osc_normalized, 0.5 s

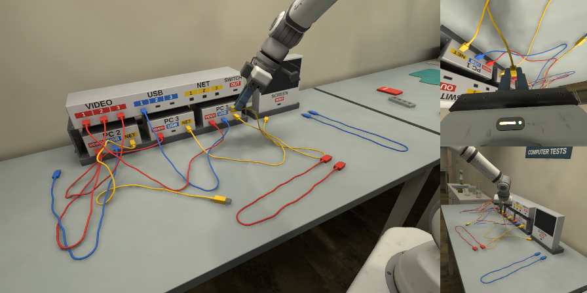R 599 -87 145, 36 39 -85, -73 69 0, 13. Camera 141 381 412, 65 -55 -53, -67 -74 -5

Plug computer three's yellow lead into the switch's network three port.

[0.024, -0.001, 0.075, -0.004, -0.010, -0.550, 1.00]
